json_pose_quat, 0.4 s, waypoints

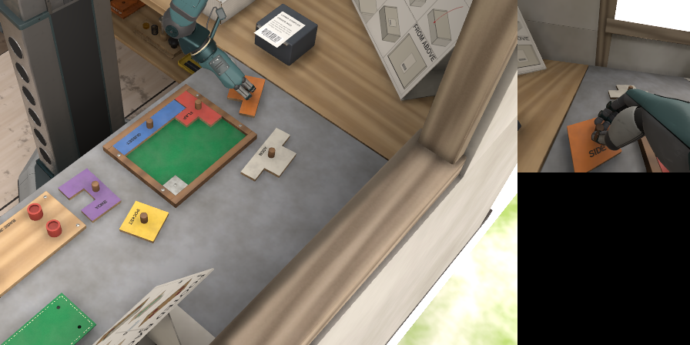R 422 190 35, 10 52 -85, 97 -23 -2, 9, tips 15 34 124, 24 58 125, 7 59 125. Base. Camera 1254 -688 1311, -39 45 -80, 69 72 7
{"arm": {"position": [0.422, 0.190, 0.035], "rotation": [0.181, -0.755, -0.595, -0.209], "gripper": 0.009, "thumb": [0.015, 0.034, 0.124], "index": [0.024, 0.058, 0.125], "middle": [0.007, 0.059, 0.125]}, "base": [0.000, 0.000, 0.000]}

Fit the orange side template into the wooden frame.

{"arm": {"position": [0.439, 0.140, 0.083], "rotation": [0.166, -0.793, -0.544, -0.220], "gripper": 0.000, "thumb": [0.015, 0.041, 0.122], "index": [0.023, 0.054, 0.124], "middle": [0.006, 0.055, 0.124]}}
